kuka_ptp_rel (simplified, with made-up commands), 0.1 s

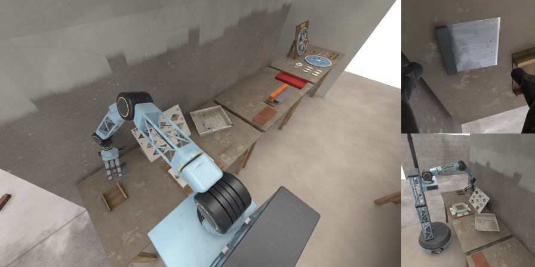R joints 1 76 26 70 -22 43 -138, 815 234 76, -11 17 -98, -94 30 16, 133, tips 0 -80 177, 30 124 157, 0 77 178, -30 124 157. Torso joints 784. Base. Head -43 50. Camera -3 151 1081, 47 -44 -77, -68 -73 0

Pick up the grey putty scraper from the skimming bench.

PTP_REL {A1 -1.12, A2 0.21, A3 -1.25, A4 -0.20, A5 -1.57, A6 -0.43, A7 -0.18}
GRIP(118.3)
SET_thumb({thumb_x 0.0, thumb_y 1.2, thumb_z 0.1})
SET_middle({middle_x 0.0, middle_y -3.3, middle_z 0.0})
